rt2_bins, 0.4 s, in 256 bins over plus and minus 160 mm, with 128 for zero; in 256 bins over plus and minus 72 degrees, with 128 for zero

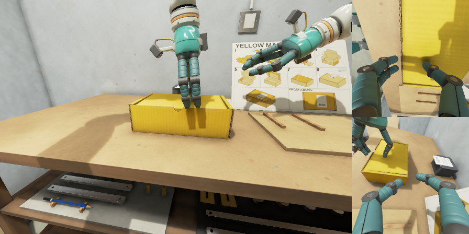R 641 -131 158, 12 85 -51, 96 2 27, 48, tips 0 -25 145, 12 19 146, -12 62 148. L 512 31 92, -5 -14 -99, 100 0 -5, 51, tips 0 35 146, 12 -33 146, -12 -33 147. Base. Head 10 20. Camera 188 16 161, 93 16 -34, 17 -99 0

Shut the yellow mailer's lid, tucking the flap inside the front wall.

0 128 128 128 128 128 128 173 128 128 128 128 128 128 128 114 128 128 128 128 128 128 128 154 128 128 128 128 128 128 128 128 128 128 128 128 128 128
